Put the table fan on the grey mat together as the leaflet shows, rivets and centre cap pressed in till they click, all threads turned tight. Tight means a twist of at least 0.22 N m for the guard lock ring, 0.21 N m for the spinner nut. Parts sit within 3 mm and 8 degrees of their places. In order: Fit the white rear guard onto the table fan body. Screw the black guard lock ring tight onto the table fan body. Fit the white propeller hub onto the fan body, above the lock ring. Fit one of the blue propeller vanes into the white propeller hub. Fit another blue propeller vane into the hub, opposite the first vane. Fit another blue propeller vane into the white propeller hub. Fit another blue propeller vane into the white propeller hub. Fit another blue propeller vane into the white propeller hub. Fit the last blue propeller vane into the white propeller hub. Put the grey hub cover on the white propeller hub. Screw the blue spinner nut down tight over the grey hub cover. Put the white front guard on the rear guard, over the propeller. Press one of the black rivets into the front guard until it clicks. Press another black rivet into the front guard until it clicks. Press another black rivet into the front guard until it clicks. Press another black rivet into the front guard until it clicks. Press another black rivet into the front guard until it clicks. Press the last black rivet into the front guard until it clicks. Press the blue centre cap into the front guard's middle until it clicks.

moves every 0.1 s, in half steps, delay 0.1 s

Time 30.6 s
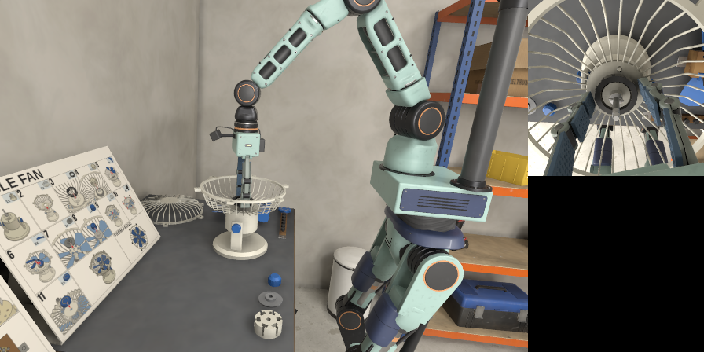C515 R489571464500600500468500595067e552440462

R500500500498390498500
R500500500498390498500
R500500500498390500500
R500500500498390502500
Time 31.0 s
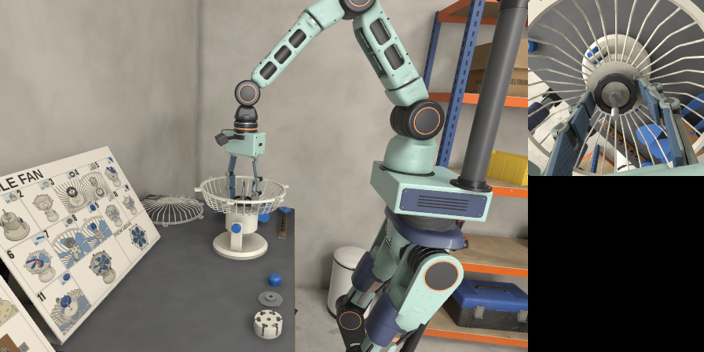C515 R489571464501600500408501539067e551439470

R500500500498392500500
R500500500500390500500
R500500500500390500500
R502500500498392500500e496504528
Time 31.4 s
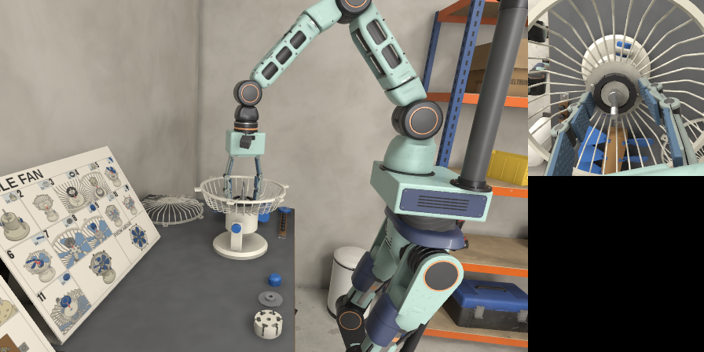C515 R489571464500600500409500458067e550440478

R500500500498390500500
R500502500498392500500
R500500500498394500500
R500500500498410500500
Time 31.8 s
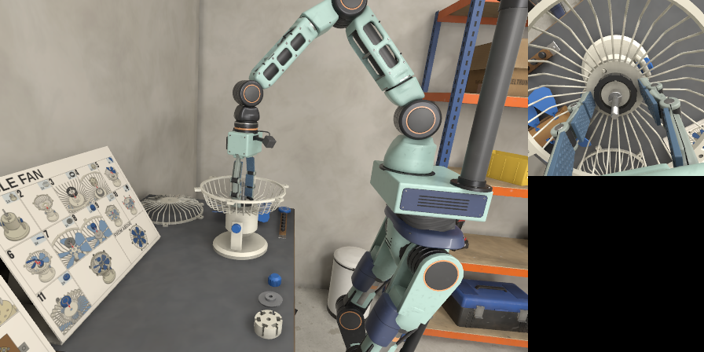C515 R489571464500600500470500405067e549441485

R500500500500430500500
R500500500500460500500
R500500500500488500460
R500500500500500500460
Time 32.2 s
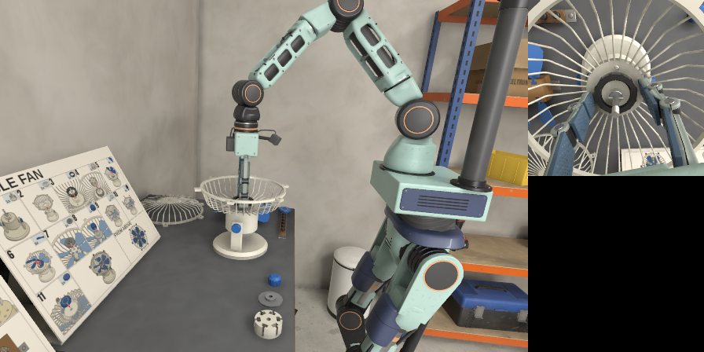C515 R489571464500600500514500401067e548442490

R500500498500502500460
R500500500500500500460
R500500500500504500490
R500500500500530500490
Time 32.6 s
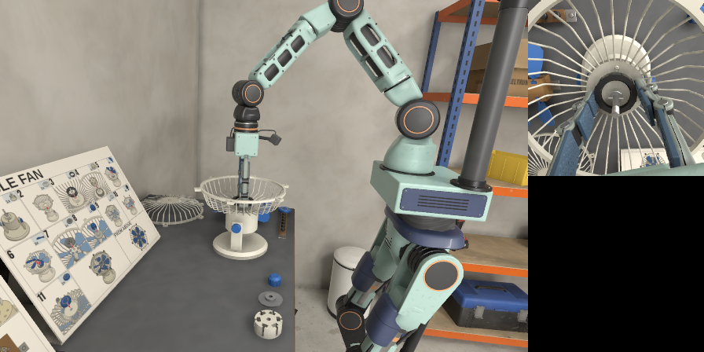C515 R489571464500600500513500401056e548442490

R500500500500558500490
R500500500500582500500
R500500500500600500500
R500500500502610500500
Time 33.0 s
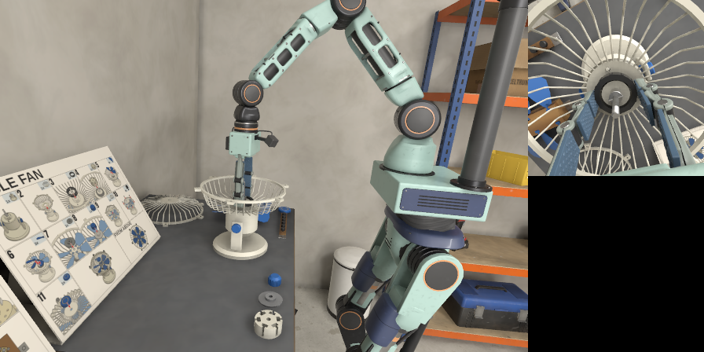C515 R489571464500600500464500407056e549441487

R500500498502608500500
R500500498502608500500e504494458
R500500498502608500500
R500500498502608498500
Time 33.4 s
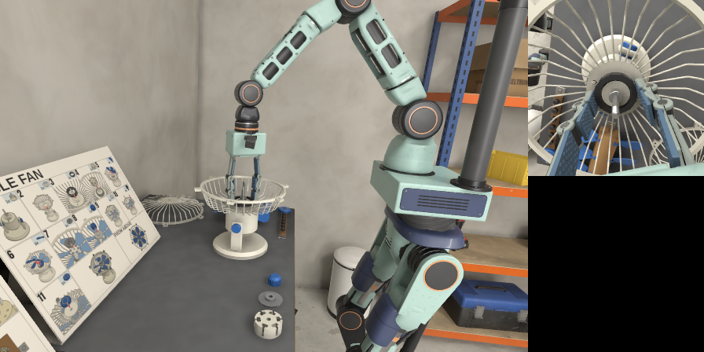C515 R489571464500600499407499464056e550440479

R500500498502610498500
R500500498502608498500
R498500498502608498500
R498500498502608498500
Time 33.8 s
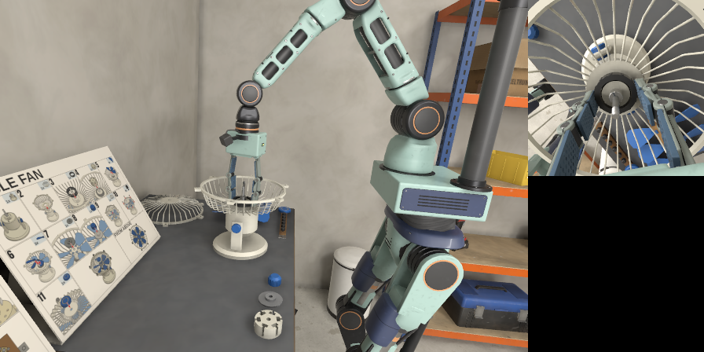C515 R489571464499600500411499545056e551439472

R498500498502610498500
R498500498500610498500
R498500500500610500500e502506462
R498500500502608500500
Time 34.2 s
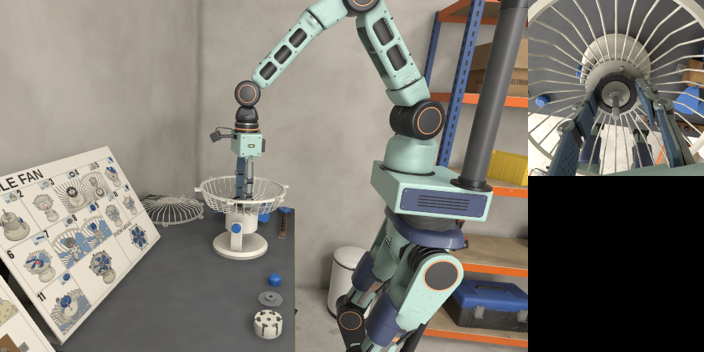C515 R489571464500600500474500597056e551439464

R498500500502610500500
R498500500502608500500
R498500500502608500500
R498500500502608500500
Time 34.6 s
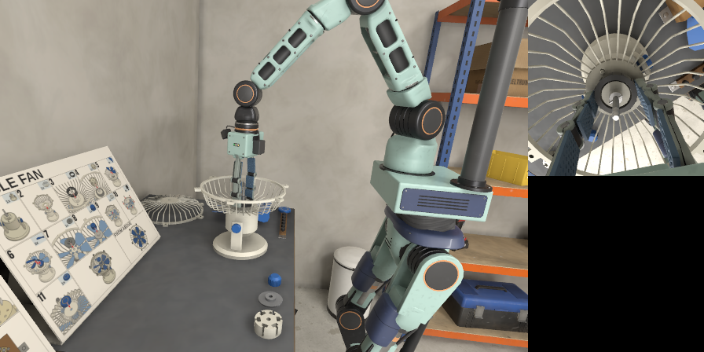C515 R489571464500600499554501584056e552441456

R498500500502610500500
R498500500504608500500
R498500500504610498500
R498500502502610498500
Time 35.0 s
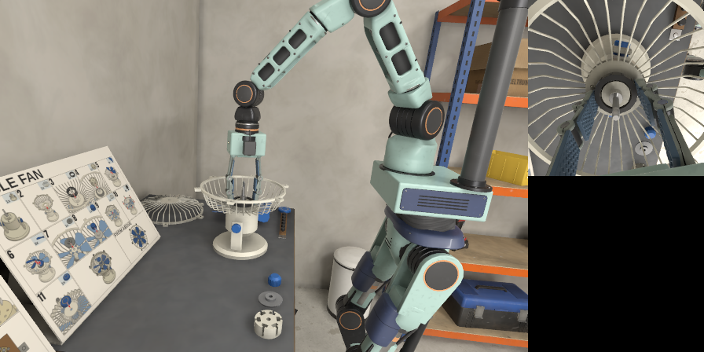C515 R489571464499600499599501516056e553443449

R498500502502610498500e501522454
R498500502502608498500
R498500502502610498500
R500500502502610498500
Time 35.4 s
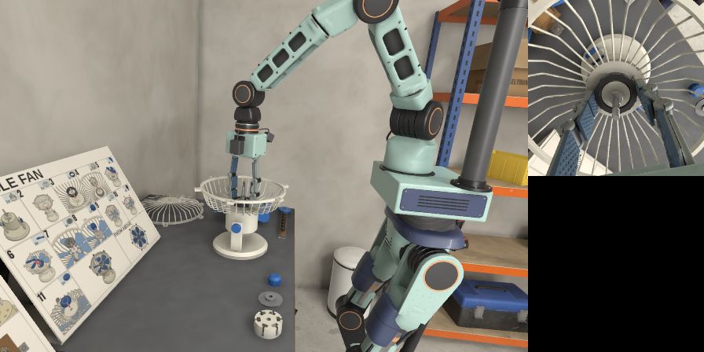C515 R489571464499600500578500437056e553446440

R500500500500606498500
R500500500500592500500
R500500500500572500500
R500498500500538498500
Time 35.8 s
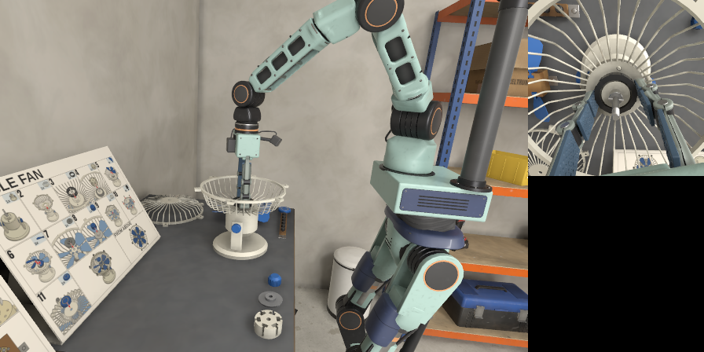C515 R489572464500600500515500401056e554451432

R500498500500514500500
R500498500500502500500
hold
R500498500500500500510
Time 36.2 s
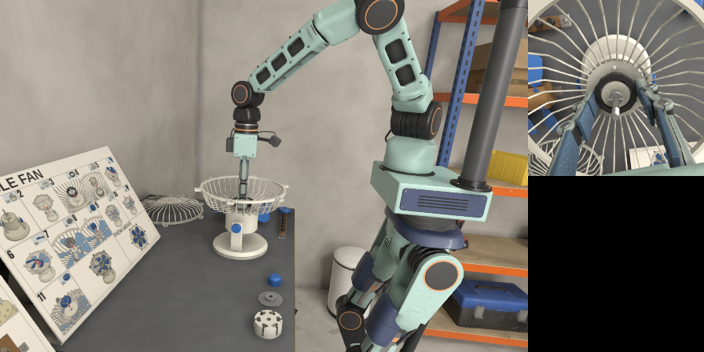C515 R489572464500600500504500400056e554453430

hold
hold
hold
R500502500500494500500
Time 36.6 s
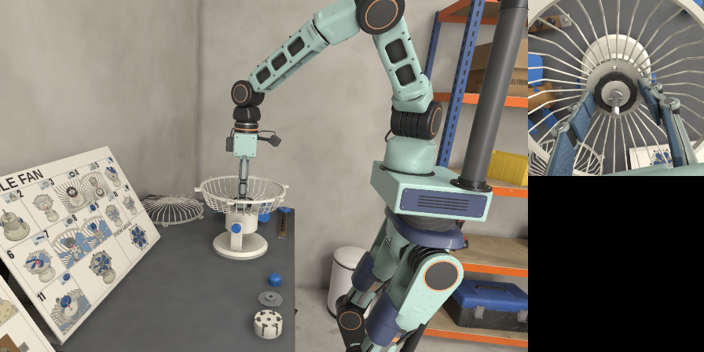C515 R489571464500600500503500400067e554452430

R500502500500470500500e498498504
R500500500500444500500
R500500500500418500500
R502500502500400500500
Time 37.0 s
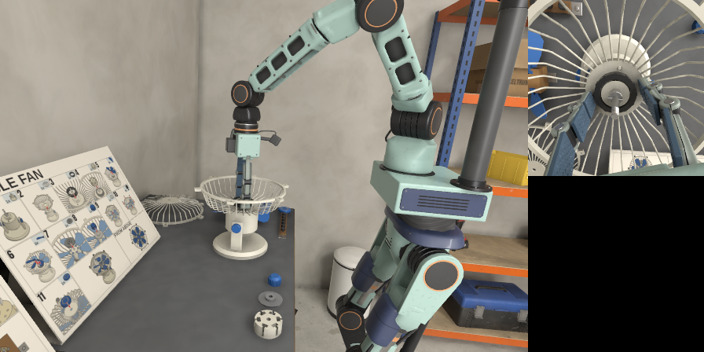C515 R489572463500600500533500406067e554451432

R502500500498392498500
R500500500498390498500
R498500500498390500500
R500500500498390500500
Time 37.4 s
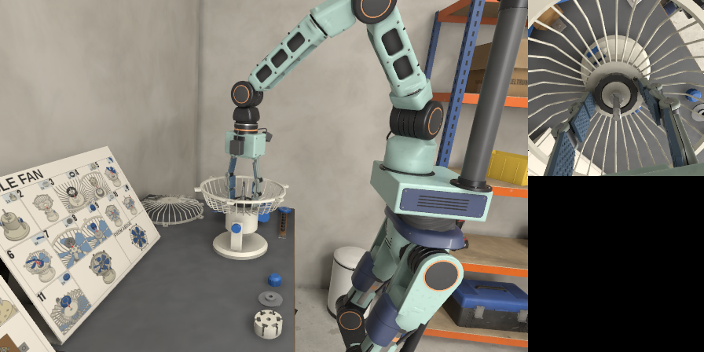C515 R489572464500600500592500461067e553447440

R502500500500392500500
R500500500500392500500e498488532
R500500500498392500500
R500500500498392500500
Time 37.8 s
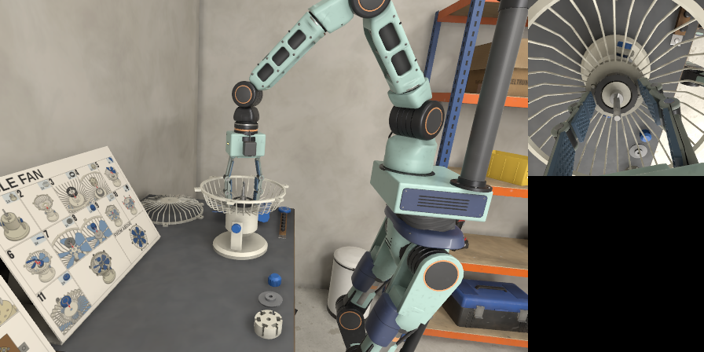C515 R489572464500600500591500542067e552443449

R500500502498392500500
R500500500498392500500
R500500500498390500500
R500498500500390500500e498496528
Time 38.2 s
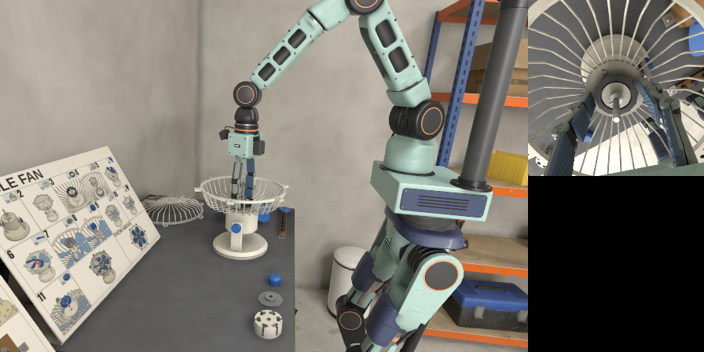C515 R489572464500600500530500596067e552441457

R500498500500392500500
R500500498498390500500
R500502500498392498500
R500500502500390500500
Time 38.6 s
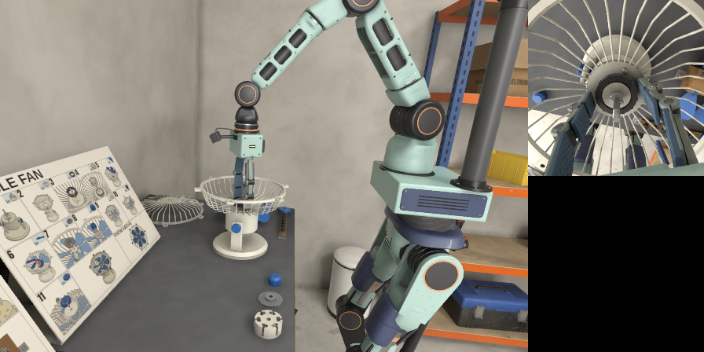C515 R489571464500600500449500586067e551440464

R500500500498390500500
R502500500498392500500
R500500500498392500500
R500500500500390500500e496502526
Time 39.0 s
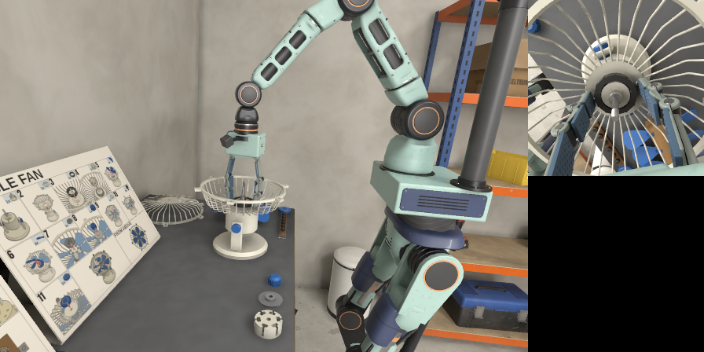C515 R489572464500600500402500520067e550440472

R500500500500390500500
R500500500498392500500
R500500500498392500500
R500500500498392500500
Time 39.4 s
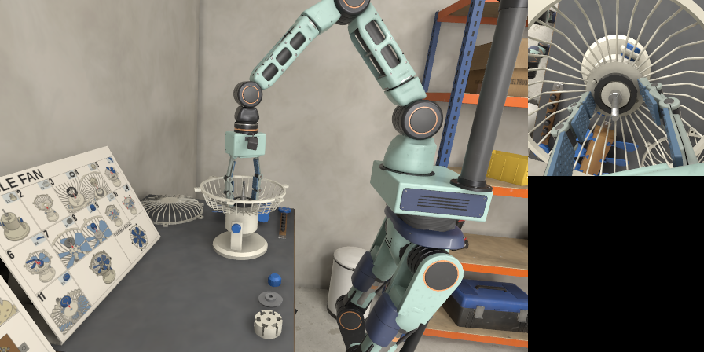C515 R489571464500600500420500440067e549440479

R500500500498392500500
R500500500498394500500
R500502500500408500500
R498500500500428500500e497506516
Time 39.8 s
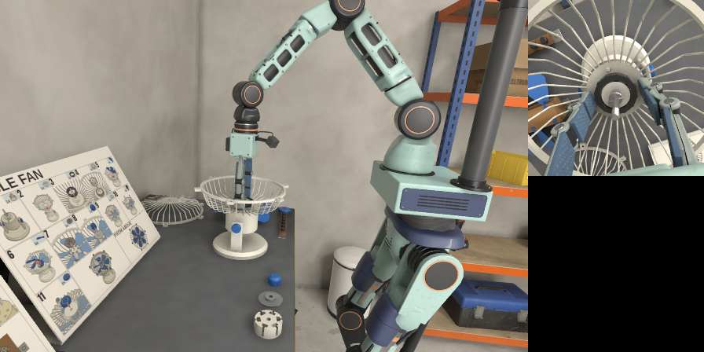C515 R489571464500600500488500401067e548442487

R500500500498460500500
R500500500498488500460
R500500500500500500460
R500500500500502500460
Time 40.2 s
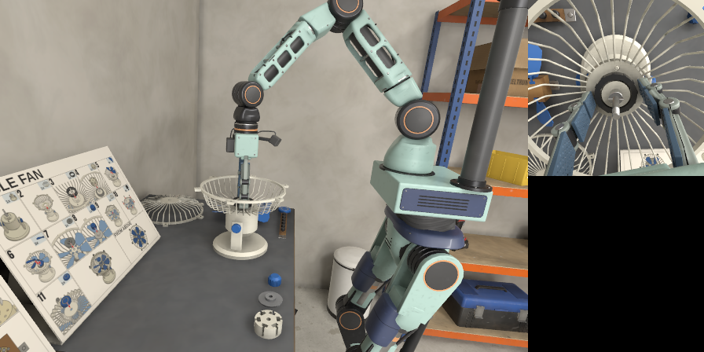C515 R489571464500600500514500401063e548443490

R500500500500502500460
R500500500500504500490
R500500500500516500490
R500500500500534500490
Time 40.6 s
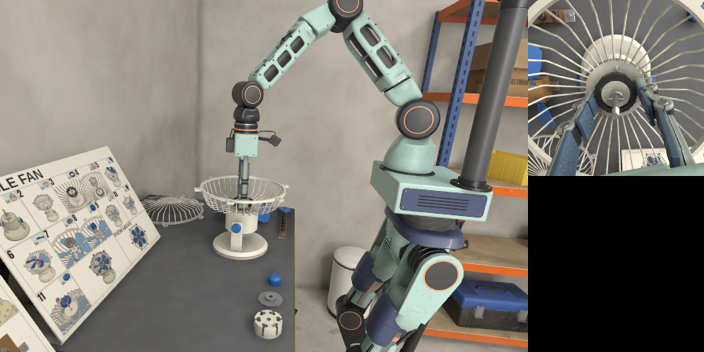C515 R489571464500600500511500401057e548443490

R502502500502564500500
R502502500502592500500
R502502500502604500500
R502502498502608498500
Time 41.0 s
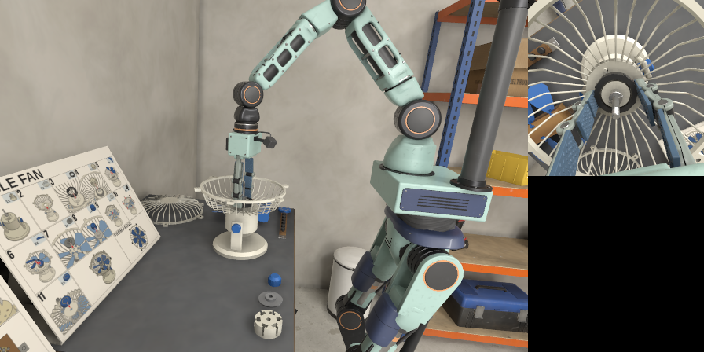C515 R489571464500600499457499410057e549441486

R500502498502612498500
R500502498502612498500
R500502498504612498500
R500502498504610498500
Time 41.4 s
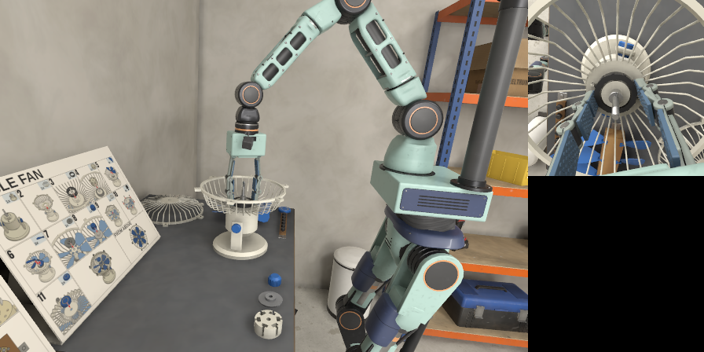C515 R489572464499600499404499473057e550440479

R500502496502612498500
R500502498500614498500e500502458
R498502498500612498500
R498502498502612498500
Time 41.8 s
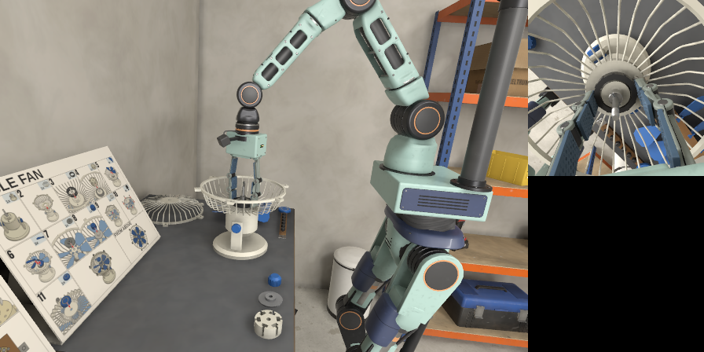C515 R489572464499600500417499556057e551439470

R498502498502612498500
R498502498500614500500
R498502498500612500500
R498502498500610500500
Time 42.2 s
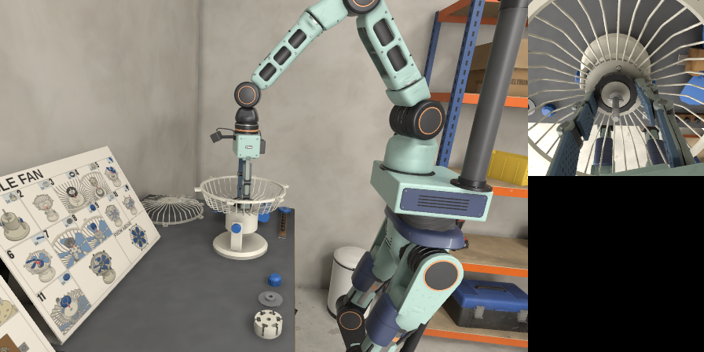C515 R489572464500600500488500599057e551440462

R498502500502614500500
R498502500502614500500
R498502500502612500500
R498502500504610500500
